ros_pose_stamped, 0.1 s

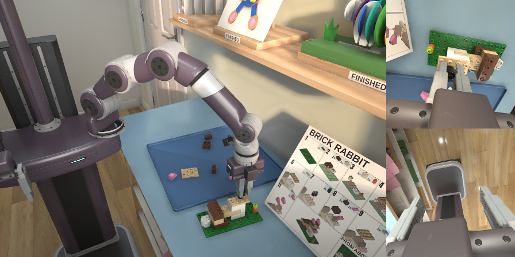R 336 -97 260, 0 0 -100, 0 -100 0, 94. L 444 501 117, -1 0 -100, -12 -99 0, 14. Base. Camera 974 114 742, -78 34 -52, 43 90 -5
right_pose: {position: {x: 0.3364, y: -0.0970, z: 0.2598}, orientation: {x: 1.000, y: 0.000, z: -0.001, w: 0.001}}
right_gripper: {position: 0.0940}
left_pose: {position: {x: 0.4443, y: 0.5008, z: 0.1171}, orientation: {x: 0.998, y: -0.062, z: -0.003, w: 0.001}}
left_gripper: {position: 0.0144}
base: {forward: 0.0000, left: 0.0000, turn_left: 0.000}

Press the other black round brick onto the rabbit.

right_pose: {position: {x: 0.3367, y: -0.0969, z: 0.2597}, orientation: {x: 1.000, y: 0.000, z: -0.001, w: 0.000}}
left_pose: {position: {x: 0.4433, y: 0.5011, z: 0.1017}, orientation: {x: 0.998, y: -0.064, z: -0.003, w: -0.001}}
left_gripper: {position: 0.0004}
base: {forward: 0.0000, left: -0.0001, turn_left: 0.000}
